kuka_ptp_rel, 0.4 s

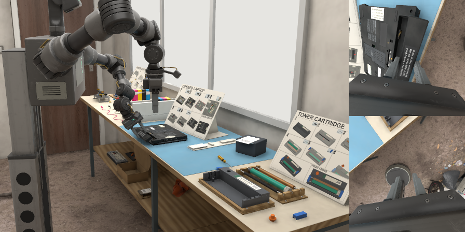R joints 127 41 -122 123 -70 20 -12, 450 -290 1143, 0 0 -100, 0 -100 0, 30. L joints 67 59 -119 123 -34 -64 -119, 406 380 847, 49 17 -85, -80 -30 -52, 40. Torso joints 833. Base. Camera 369 -1688 1457, 11 97 -24, 99 -11 0

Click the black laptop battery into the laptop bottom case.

R: PTP_REL {A1 0.05, A2 -0.04, A3 0.05, A4 0.12, A5 0.00, A6 0.01, A7 0.15}
L: PTP_REL {A1 7.13, A2 -0.42, A3 2.59, A4 -2.50, A5 -15.67, A6 17.35, A7 9.76}
L: GRIP(29.8)
